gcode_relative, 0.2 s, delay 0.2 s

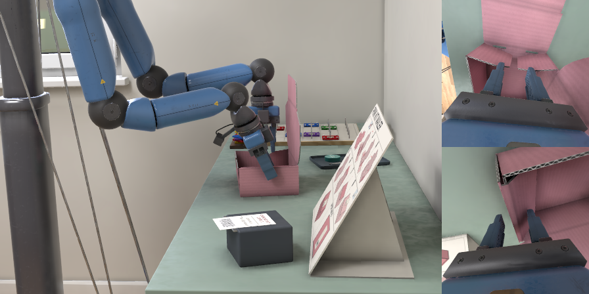R 531 -63 70, 39 14 -91, -3 99 14, 45. L 526 150 86, 0 -7 -100, 100 0 0, 42. Base. Camera 433 -1920 517, -1 98 -20, 100 1 -4

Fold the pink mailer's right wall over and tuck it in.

T1 G91 G1 X2.1 Y-5.6 Z-14.3 A-3.4 B-2.0 C0.3 S36.3
T2 G91 G1 X0.0 Y0.0 Z0.0 A0.0 B0.0 C0.0 S42.3
